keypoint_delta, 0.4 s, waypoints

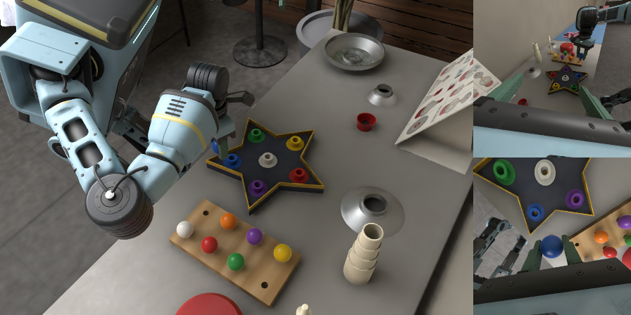R -96 694 624, 0 100 -1, 51 -1 -86, 38. L 141 510 984, -11 35 -93, -92 31 23, 110. Base. Camera 838, -6 76 65, 100 8 0

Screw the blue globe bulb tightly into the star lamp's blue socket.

R522521554497500492505500509 L500499500500500501500500501 B500500500
